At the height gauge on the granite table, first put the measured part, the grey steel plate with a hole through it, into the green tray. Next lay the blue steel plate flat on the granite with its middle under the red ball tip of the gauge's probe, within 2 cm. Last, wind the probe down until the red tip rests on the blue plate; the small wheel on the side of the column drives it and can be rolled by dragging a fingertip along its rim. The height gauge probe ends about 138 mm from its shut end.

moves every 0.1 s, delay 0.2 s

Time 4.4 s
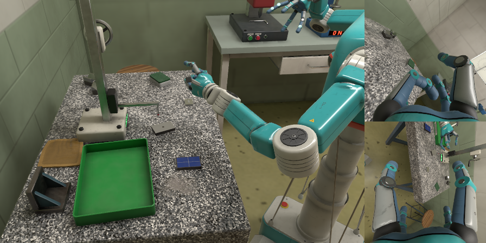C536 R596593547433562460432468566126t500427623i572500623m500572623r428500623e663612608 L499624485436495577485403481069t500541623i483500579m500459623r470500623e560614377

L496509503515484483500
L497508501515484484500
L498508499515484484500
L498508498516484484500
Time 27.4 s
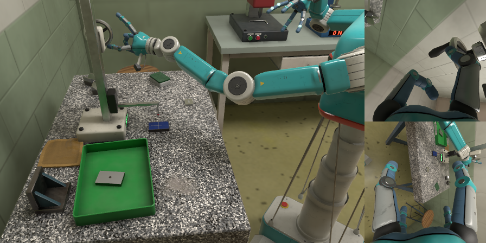C536 R596593548433562460432468566126t500427623i572500623m500572623r428500623e663612608 L437602515407500537463501407095t500557623i483500579m500449623r405500609e542615450

L513473498t500509500
L508472497499500500500t500512499
L501472496498500499500t500518496
L495474496498500499500t500521494
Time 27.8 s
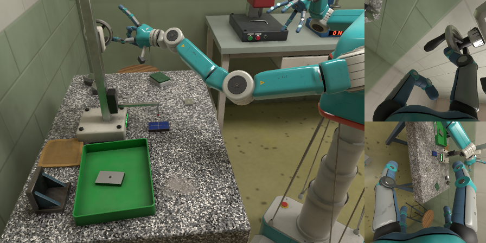C536 R596593548433562460432468566126t500427623i572500623m500572623r428500623e663612608 L442593516407501537463501407093t500555625i483500579m500449623r405500609e540613447

L490475494499500499500
L484479492t500518494
L479484492499499499500t500517493
L481485492499499498500t500515494
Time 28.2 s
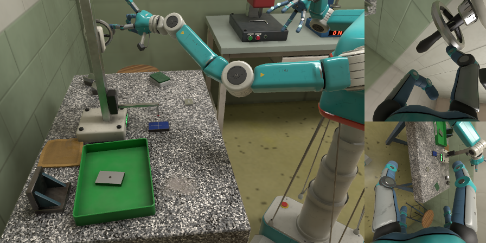C536 R596593548432562460432468566126t500427623i572500623m500572623r428500623e663612608 L440582517408503538462500408099t500561623i483500579m500449623r405500609e539603450

L489483493t500511496
L506484499t500492503
L525496502t500485505
L536507501500500501500t500486504
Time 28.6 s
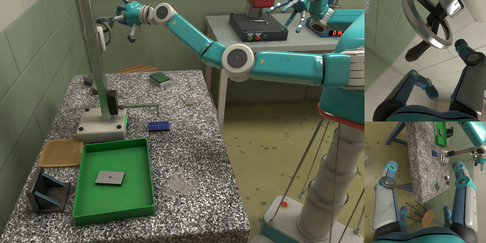C536 R596593547433562460432468566126t500427623i572500623m500572623r428500623e663612608 L434575515407505537463500407112t500574618i483500579m500449623r405500609e538595452

L533522500501500502500
L527539501501500502500t500496501
L513550501501500502500
L497553499501499502500
